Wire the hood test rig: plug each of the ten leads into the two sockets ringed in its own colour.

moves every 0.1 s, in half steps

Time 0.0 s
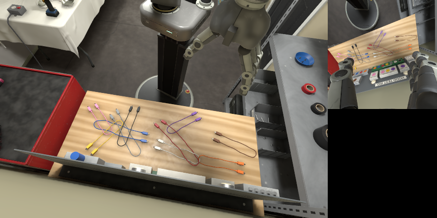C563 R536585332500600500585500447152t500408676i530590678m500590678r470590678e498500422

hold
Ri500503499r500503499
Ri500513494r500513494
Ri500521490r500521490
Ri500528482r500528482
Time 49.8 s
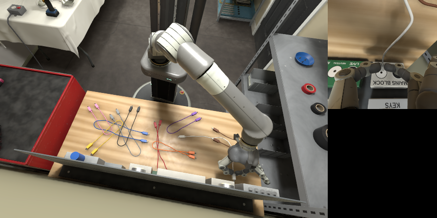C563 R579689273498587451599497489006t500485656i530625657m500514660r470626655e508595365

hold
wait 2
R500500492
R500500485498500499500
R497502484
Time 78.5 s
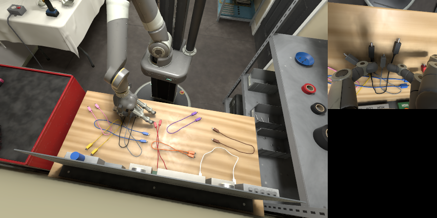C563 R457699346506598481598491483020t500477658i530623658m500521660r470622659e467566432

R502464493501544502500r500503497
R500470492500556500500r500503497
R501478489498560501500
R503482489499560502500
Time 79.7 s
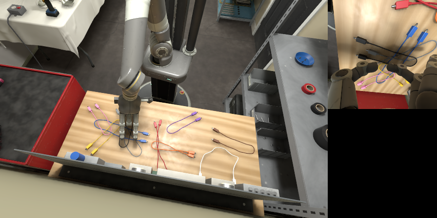C563 R457688340481598492506493400020t500477658i530623659m500521660r470618663e481563425

R501496489500560500500
R502496491500560500500
R502496493501562502500r500503497
R502496493501562502500
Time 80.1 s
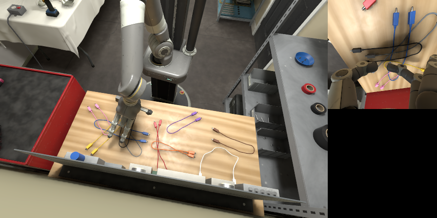C563 R457687338479598502460494409020t500477658i530623659m500521660r470624657e475566419

R502498493502560501500
R503498495502560501500e470514469
R503498495502562501500
R503498497502562501500
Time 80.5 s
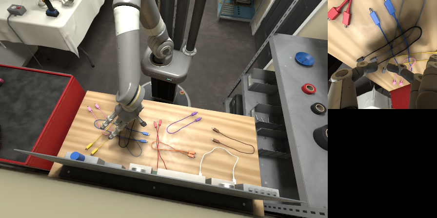C563 R458686337482597513422494437020t500477658i530623659m500521660r470624657e469568413

R504500501504560501500
R505502503504560501500
R506502505506560500500
R507502510508560500500e482512480
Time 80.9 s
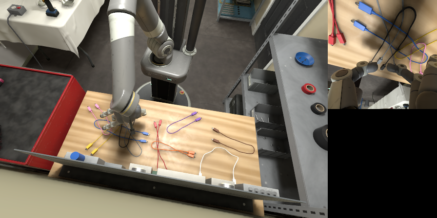C563 R459686338490597524402495480020t500477658i530623659m500521660r470624657e467571407

R509506518510560499500e482512487
R510510526512558499500e485510490
R516518541515558496500e484508494
R519526553519556493500
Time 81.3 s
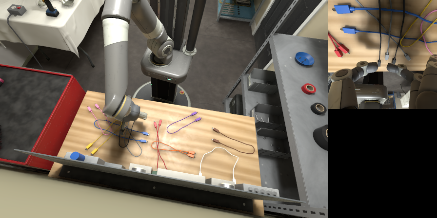C563 R462689344505594534403496525020t500477658i530623659m500521660r470624657e463573405

R516528547517544493500
R512528534512530492500
R507518519507516496500
hold
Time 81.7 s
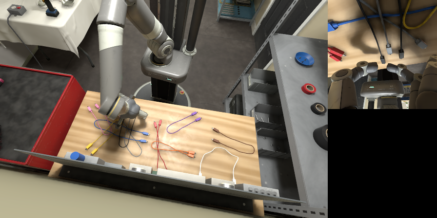C563 R465694352519590540413497549020t500477658i530623659m500521660r470624657e460575405

hold
hold
R500500500
hold
hold
